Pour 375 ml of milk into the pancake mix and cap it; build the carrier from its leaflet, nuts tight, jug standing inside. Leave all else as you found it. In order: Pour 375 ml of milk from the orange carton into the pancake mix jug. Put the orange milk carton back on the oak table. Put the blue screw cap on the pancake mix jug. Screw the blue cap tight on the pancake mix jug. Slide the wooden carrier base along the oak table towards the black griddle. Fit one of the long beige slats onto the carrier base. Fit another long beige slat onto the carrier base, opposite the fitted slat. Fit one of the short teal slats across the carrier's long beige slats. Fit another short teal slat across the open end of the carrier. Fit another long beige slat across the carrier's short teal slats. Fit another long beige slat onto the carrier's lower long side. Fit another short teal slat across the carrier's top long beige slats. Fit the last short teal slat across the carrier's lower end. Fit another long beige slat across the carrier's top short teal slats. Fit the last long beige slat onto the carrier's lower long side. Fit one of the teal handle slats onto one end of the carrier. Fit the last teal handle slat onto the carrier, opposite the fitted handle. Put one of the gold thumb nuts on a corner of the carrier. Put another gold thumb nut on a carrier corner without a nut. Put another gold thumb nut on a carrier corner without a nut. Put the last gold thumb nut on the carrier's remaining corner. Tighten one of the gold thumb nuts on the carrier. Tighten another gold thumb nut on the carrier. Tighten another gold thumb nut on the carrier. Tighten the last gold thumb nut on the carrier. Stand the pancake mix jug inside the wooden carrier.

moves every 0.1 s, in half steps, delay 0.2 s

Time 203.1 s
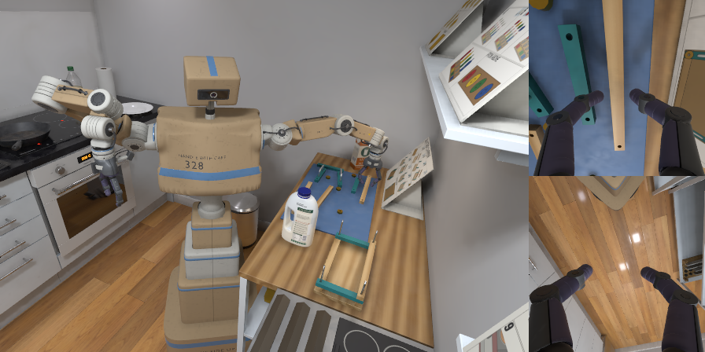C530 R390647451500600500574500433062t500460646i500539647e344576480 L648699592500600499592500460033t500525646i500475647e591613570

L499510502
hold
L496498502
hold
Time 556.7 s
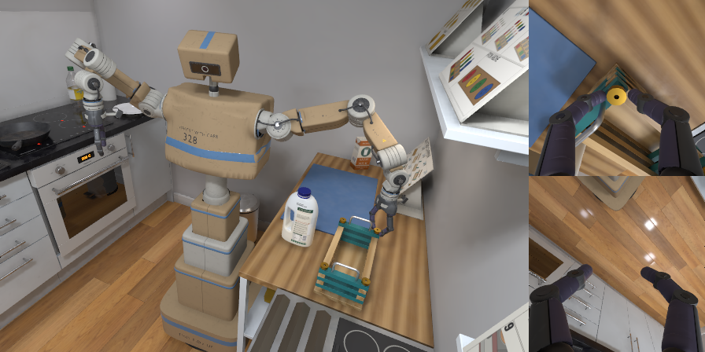C530 R361628501500600500534500406062t500460646i500539647e335557548 L620679473500600500538500407025t500521646i500480647e591579512

L499496502500548500500t500495498i500507497
L499496502500592500500t500491496i500514495
L497496503500616500500t500488495i500519492
L497496503500618500500i500518493
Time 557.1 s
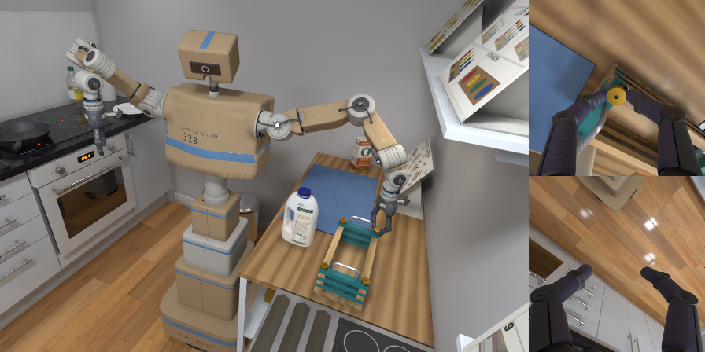C530 R361628501500600500534500406062t500460646i500539647e335557548 L620679473500600500516500401020t500518646i500481647e591578511

L500496503498616499500i500518493
L499496502498620499500e492486485
L499494502500620500500
L499496502499610502500
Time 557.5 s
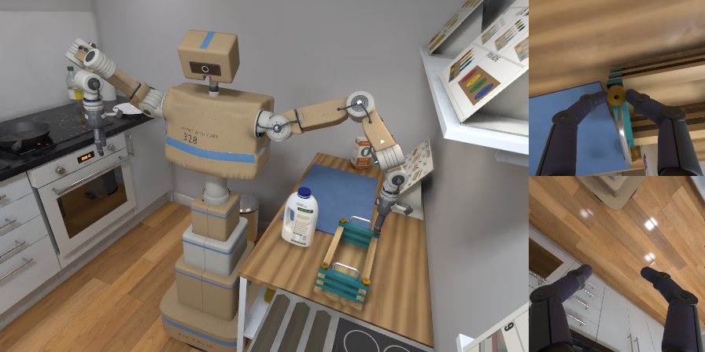C530 R361628501500600500534500406062t500460646i500539647e335557548 L620679473500600500437500423019t500518646i500482646e588574507

L499496502499574502500
hold
L499496502500492500500
hold
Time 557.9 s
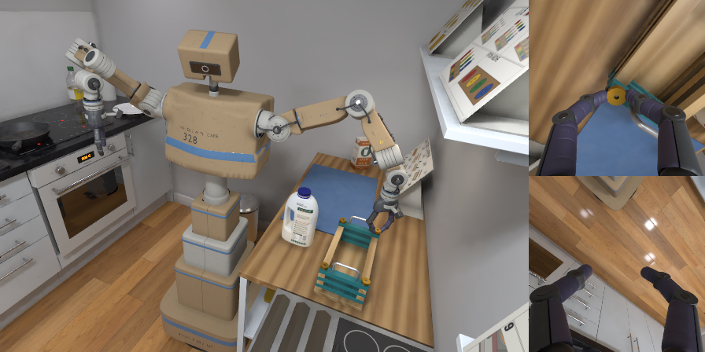C530 R361628501500600500534500406062t500460646i500539647e335557548 L620679473500600500403500475019t500518646i500482646e586571504

hold
hold
hold
Lt500492497i500513496
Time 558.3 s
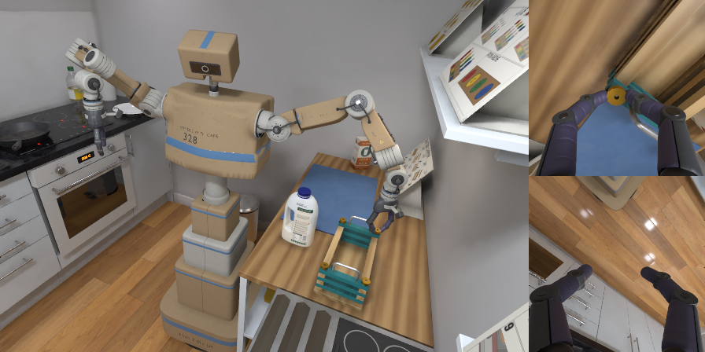C530 R361628501500600500534500406062t500460646i500539647e334557548 L620679473500600500404500470019t500518646i500482646e586572504

L499496502498490499500t500498499i500504499
L499496502498448499500t500501500i500499500
L499496502500406500500t500503500i500497500
L499498504500380500500t500504500i500497500
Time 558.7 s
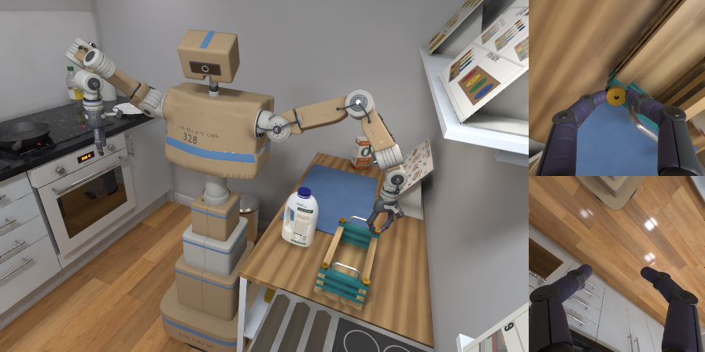C530 R361628501500600500534500406062t500460646i500539647e335557548 L620679473500600500406500465020t500518646i500482647e586572504

L499498504500378500500t500503500
L497496503500376500500
L497496503500386500500
L497496503500426500500
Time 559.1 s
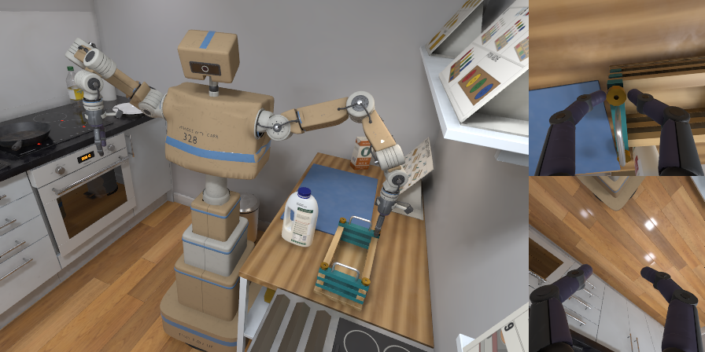C530 R361628501500600500534500406062t500460646i500539647e335557548 L620679473500600500463500407027t500522646i500478647e589574508

L499498504500472500500t500501500
L500498503501494498500i500499500
hold
hold
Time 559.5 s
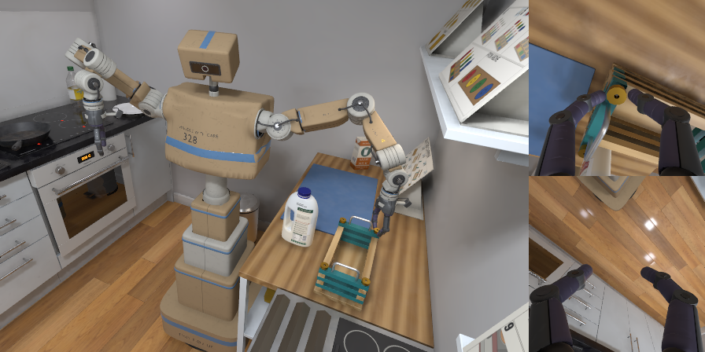C530 R361628501500600500534500406062t500460646i500539647e334557548 L620679473500600500507500400028t500523646i500478647e590577510

L497496503500466500500t500495500i500506500
L499494504500436500500i500506500
L500496503500448500500t500495500
L499496502500486500500t500499500i500502500e505510504
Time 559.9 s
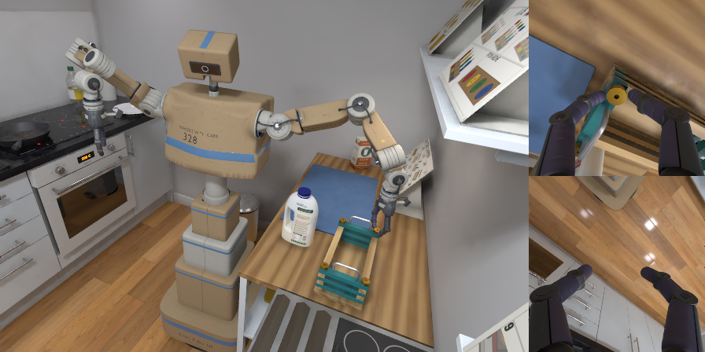C530 R361628501500600500534500406062t500460646i500539647e335557548 L620679473501600500522500402025t500521646i500480647e590577510

L499498502500544500500t500495498i500508497
L497498503499592502500t500491497i500515494
L497496503500614500500t500488496i500519492
L499496502500620500500t500489496
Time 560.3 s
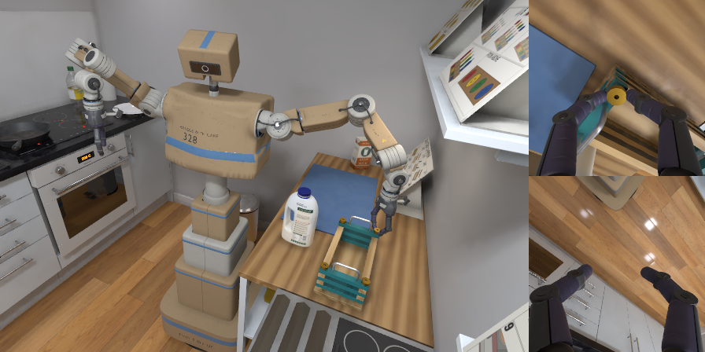C530 R361628501500600500534500406062t500460646i500539647e334557548 L621679473500600500516500401021t500519646i500482647e591578511

L499496502500620500500t500488496i500518493
L499496502499620502500
L497496503499620502500
L497496503498612499500i500519493
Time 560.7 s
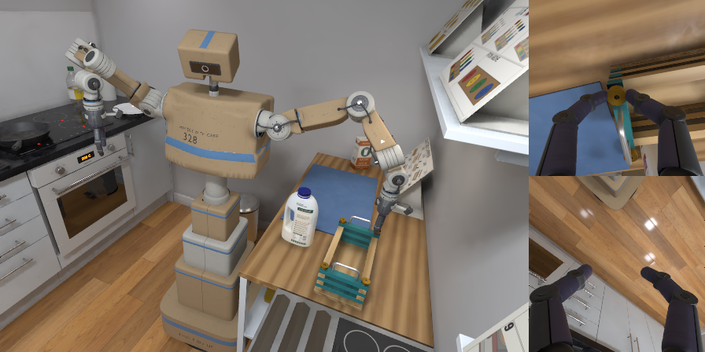C530 R361628501500600500534500406062t500460646i500539647e334557548 L620679473500600500437501422019t500518646i500482646e588574507

L497496503498570499500
hold
L500496503499504502500
hold
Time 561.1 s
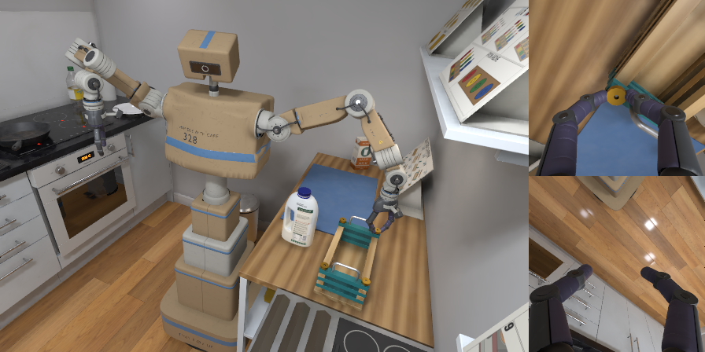C530 R361628501500600500534500406062t500460646i500539647e334557548 L620679473500600500403500475019t500517646i500482647e586571503

L499496502500500500500
hold
hold
L499496502500498500500t500491497i500514495
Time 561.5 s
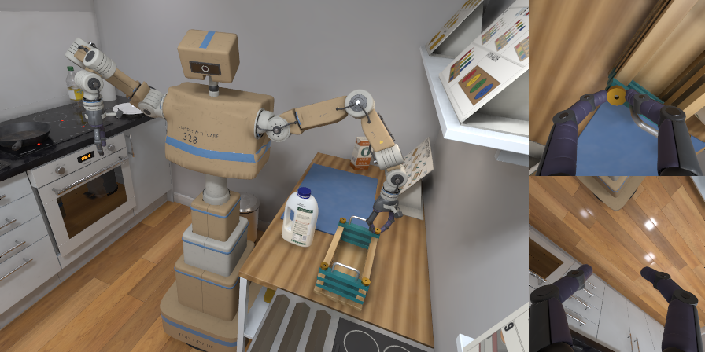C530 R361628501500600500534500406062t500460646i500539647e334557548 L620679473500600500403500476019t500518646i500482647e586571503

L499496502500490500500t500497499i500505499
L499496502500450500500t500501500i500499500e508510515
L499496502500406500500t500503500i500497500
L497496503500382500500t500504500i500496500
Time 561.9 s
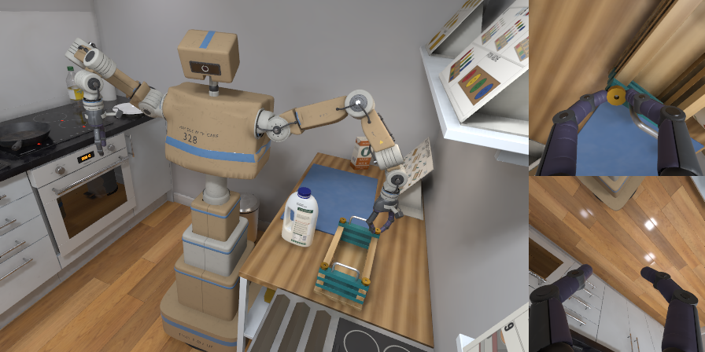C530 R361628501500600500534500406062t500460646i500539647e334557548 L620679473500600500405500470020t500518646i500482647e586571503

L499498504500378500500
L499498504501376498500
L497496503501384498500
L499496502500428500500
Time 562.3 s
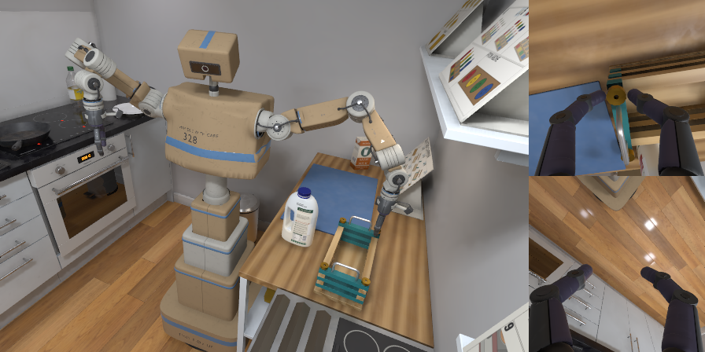C530 R361628501500600500534500406062t500460646i500539647e334557548 L620679473500600500459500409028t500522646i500478647e589574508

L499496502500470500500
hold
L497498503500500500500
Li500500499
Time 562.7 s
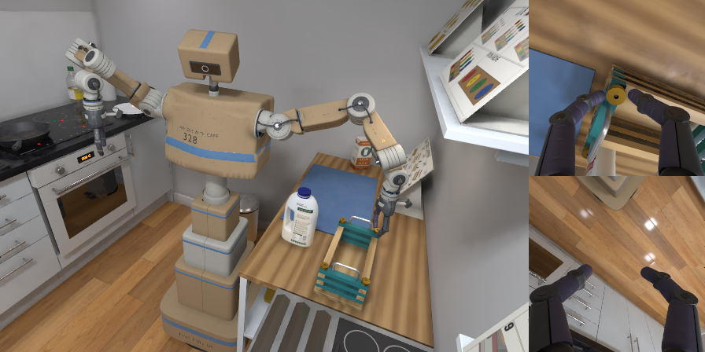C530 R361628501500600500534500406062t500460646i500539647e334557548 L620679473500600500501500400029t500523646i500477647e590577510

hold
L500496503500494500500t500494500i500506500
L500496503500462500500i500505500
L499496502500434500500i500505500
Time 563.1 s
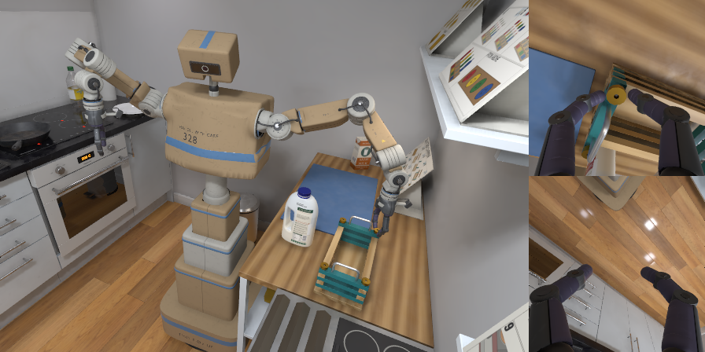C530 R361628501500600500534500406062t500460646i500539647e334557548 L620679473500600500502500400028t500522646i500478646e590577510

L497496503500446500500t500497498i500504498
L499498504500486500500t500493497i500511496
L499498504500544500500t500489495i500517493
L499496504500590500500t500488495i500517493e495490491
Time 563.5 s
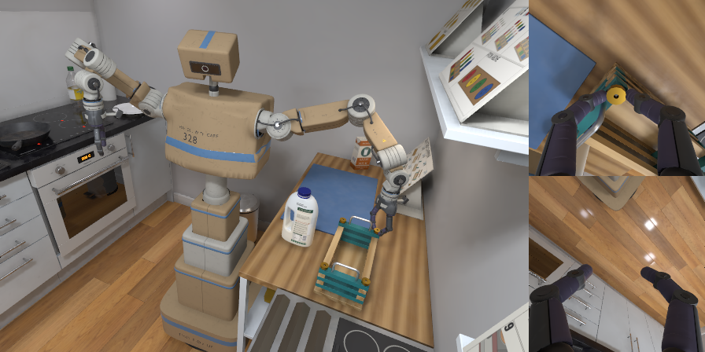C530 R361628501500600500534500406062t500460646i500539647e334557548 L620679473500600500534500406021t500519646i500481647e591578511

L499494502498614499500
L499496502498618499500t500488496
L500494503500616500500i500517494
L500494503500618500500
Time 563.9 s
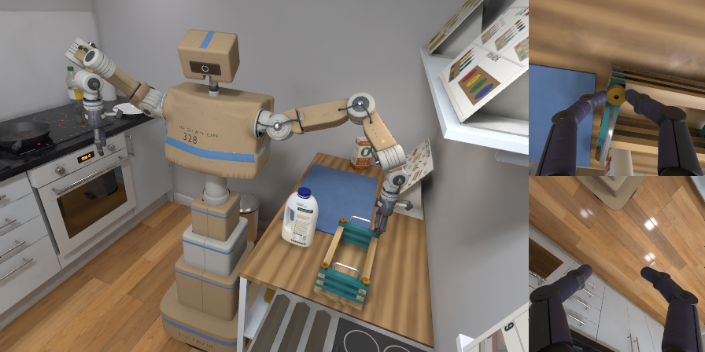C530 R361628501500600500534500406062t500460646i500539647e334557548 L620679473500600500473500404019t500518645i500482646e590576509

L499496502500618500500
L499496502498612499500
L499496502497572500500
L499496502499526502500
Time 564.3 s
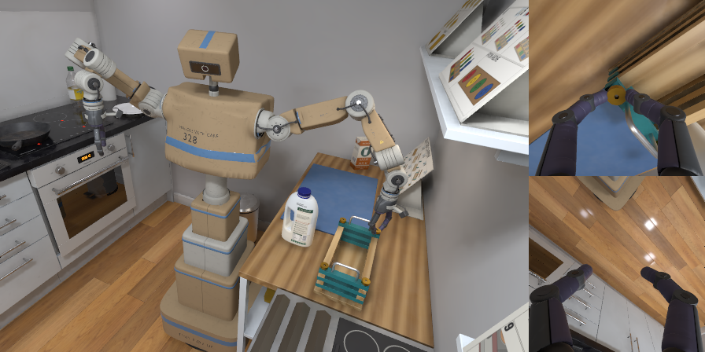C530 R361628501500600500534500406062t500460646i500539647e334557548 L620679473500600501410501456019t500518646i500482646e587572505

hold
hold
Lt500491497i500513496
L499494502498490499500t500497499i500504499
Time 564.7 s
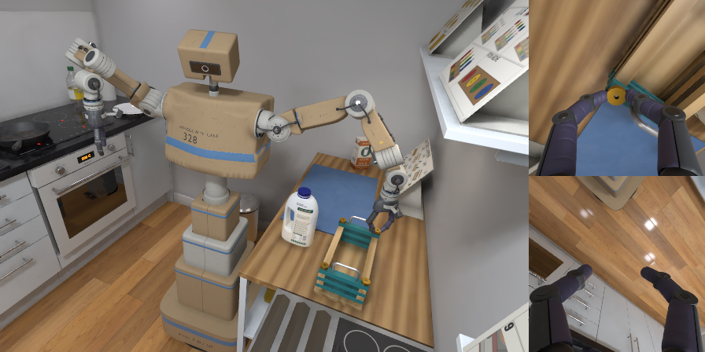C530 R361628501500600500534500406062t500460646i500539647e334557548 L620679473500600500403500476019t500518646i500482646e586571503

L499496502498450499500t500501500i500499500
L500496503500406500500t500503500i500497500e513516522
L500496503500382500500t500504500i500497500
L500496503500376500500
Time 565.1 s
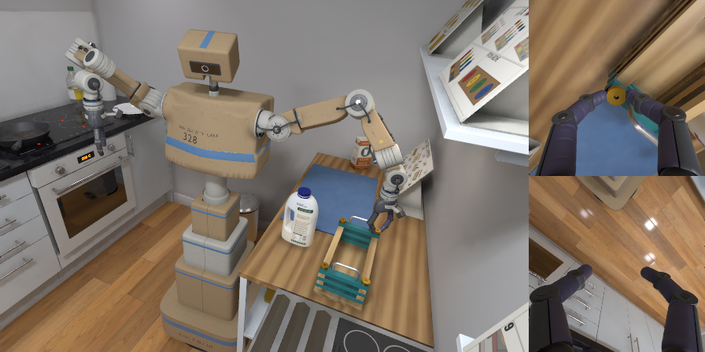C530 R361628501500600500534500406062t500460646i500539647e334557548 L620679473500600499411500454022t500519646i500480647e586571504

L497498503500376500500
L497498503500382500500
L497498503502426501500t500501500
L497496503502468501500
